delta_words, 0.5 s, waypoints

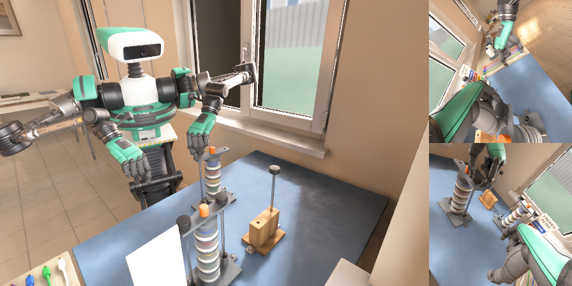R -262 368 586, 0 100 -1, 89 -1 -46, 49, tips 15 3 124, 15 90 125, 6 44 75, -10 40 66, -22 39 59. L -70 330 671, -1 100 -1, 56 1 83, 15, tips 15 -26 124, 15 -65 125, 7 -45 63, -10 -42 56, -22 -42 51. Base. Camera 583, -2 41 91, 100 5 0

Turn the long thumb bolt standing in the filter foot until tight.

R right 0t500500500i500500500m500500500r500500499l500500500 L right 2 down 2 near 1 cw 63 close 15t504465486i505532486m500500500r500500500l500500499 B500500500
